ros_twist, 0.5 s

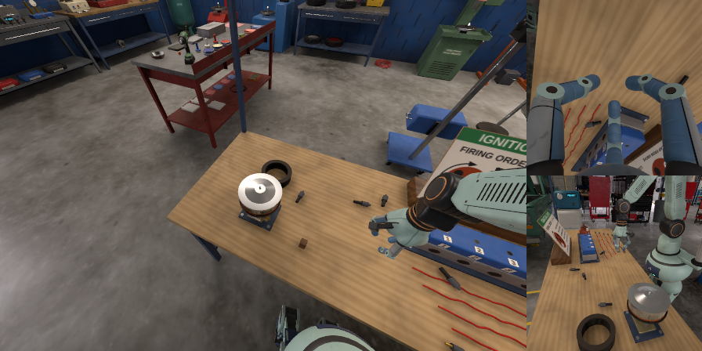R 310 -65 180, 2 1 -100, 98 -20 1, 37, tips 0 -29 146, 22 13 146, -22 13 146. Base. Camera 44 231 709, 60 17 -78, 27 -96 0

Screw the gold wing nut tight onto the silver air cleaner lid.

twist: {linear: {x: -0.066, y: -0.174, z: -0.043}, angular: {x: 0.01, y: 0.00, z: -0.71}}
gripper: {position: 0.042}
thumb: {thumb_x: 0.000, thumb_y: -0.007, thumb_z: 0.005}
index: {index_x: 0.016, index_y: 0.009, index_z: 0.006}
middle: {middle_x: -0.016, middle_y: 0.009, middle_z: 0.006}
cmd_vel: {linear: {x: 0.000, y: 0.000}, angular: {z: 0.000}}
